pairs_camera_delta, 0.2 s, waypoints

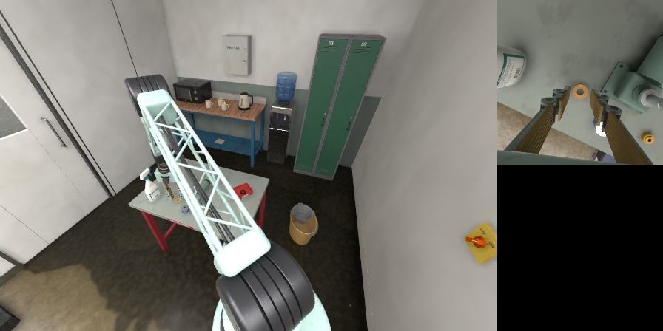R -480 205 1243, 0 79 62, 100 -1 1, 48. Camera 981, 0 -79 -62

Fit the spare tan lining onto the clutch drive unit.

position x=+1 y=+9 z=+7 grip=+7
